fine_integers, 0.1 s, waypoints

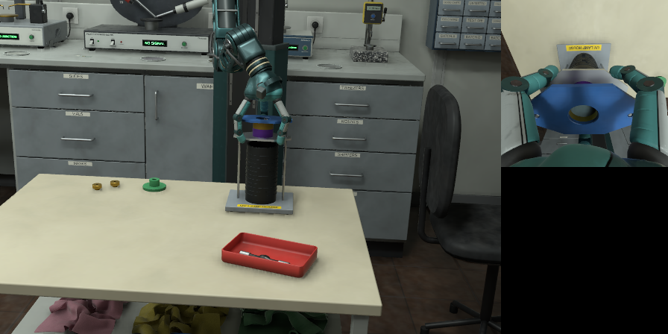R 446 331 188, 5 2 -100, -12 -99 -3, 95, tips 0 -54 152, 45 26 153, -54 31 153. Base. Camera 1868 1031 602, -85 -44 -30, -46 89 3
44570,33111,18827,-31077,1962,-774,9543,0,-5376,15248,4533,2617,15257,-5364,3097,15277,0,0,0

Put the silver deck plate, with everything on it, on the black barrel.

44488,33044,18701,-31074,1955,-759,8033,-100,-3930,15047,2384,2218,14907,-2963,1246,14978,-47,0,12
